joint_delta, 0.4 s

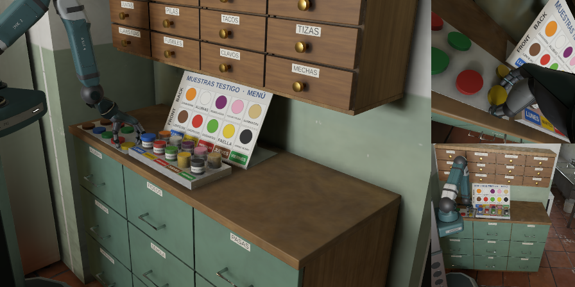R joints -47 40 133 -30 0, 349 329 869, 0 0 -100, 69 73 0, 56, tips 15 11 124, 22 82 125, 4 82 125. Torso joints 707. Base. Camera 1117 -1047 1500, -28 88 -38, 95 30 0

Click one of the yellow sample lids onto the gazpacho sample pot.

R500511497491500475t500509500i499493500m500495500 B500500500
